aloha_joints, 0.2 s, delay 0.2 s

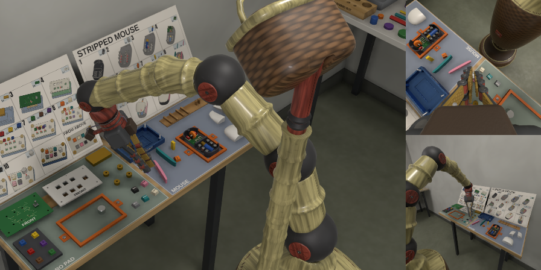R joints -24 22 22 81 -14 80 155, 534 155 80, -28 -40 -88, -82 57 1, 3. Torso joints 46. Base. Camera -541 790 1327, 59 -46 -67, -57 -82 6
[-0.426, 0.391, 0.391, 1.410, -0.250, 1.395, 2.699, 0.03, 0.046, 0.000, 0.000, 0.000]

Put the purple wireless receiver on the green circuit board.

[-0.224, 0.431, 0.377, 1.361, -0.201, 1.435, 2.788, 0.00, 0.046, 0.000, 0.000, 0.000]
